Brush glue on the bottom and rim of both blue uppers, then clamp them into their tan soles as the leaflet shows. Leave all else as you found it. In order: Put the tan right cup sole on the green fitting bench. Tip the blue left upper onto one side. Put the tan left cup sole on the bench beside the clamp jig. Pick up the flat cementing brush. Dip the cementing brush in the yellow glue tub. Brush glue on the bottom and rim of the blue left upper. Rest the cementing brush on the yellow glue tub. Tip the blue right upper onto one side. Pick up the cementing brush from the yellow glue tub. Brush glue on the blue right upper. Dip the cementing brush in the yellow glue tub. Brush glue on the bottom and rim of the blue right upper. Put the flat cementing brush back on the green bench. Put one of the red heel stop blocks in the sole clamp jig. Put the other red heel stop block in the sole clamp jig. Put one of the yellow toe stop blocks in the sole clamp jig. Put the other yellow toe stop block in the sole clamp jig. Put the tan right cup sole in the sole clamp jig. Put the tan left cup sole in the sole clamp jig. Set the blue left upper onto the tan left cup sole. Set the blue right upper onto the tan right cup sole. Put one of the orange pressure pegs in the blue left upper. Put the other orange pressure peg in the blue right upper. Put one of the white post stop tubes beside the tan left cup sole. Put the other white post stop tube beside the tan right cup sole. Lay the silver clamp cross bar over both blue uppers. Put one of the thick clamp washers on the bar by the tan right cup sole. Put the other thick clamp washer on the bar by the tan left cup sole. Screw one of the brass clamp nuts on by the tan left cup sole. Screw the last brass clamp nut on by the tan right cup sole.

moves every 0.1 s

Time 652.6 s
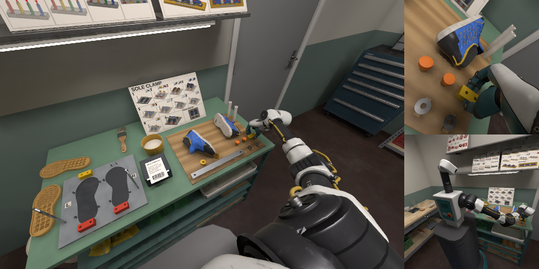C546 R572661406500600500444500583019t516529624i524563625m506562625r491540561l479540555e579601308 E470545

R495468499498500499500t501521493r500500497l500500498
R487458499494500497500
R475455501494501498500r500501498l500501498
R464458506498504501500
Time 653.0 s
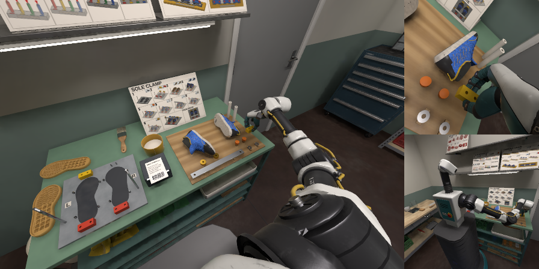C546 R565645407502600494445506584019t515529624i524563625m506563626r491540558l479540553e580598310 E470545

R456467507502504503500
R451475506504502503500r499501499l500501499
R456483502504501501500
R464489498503500500500
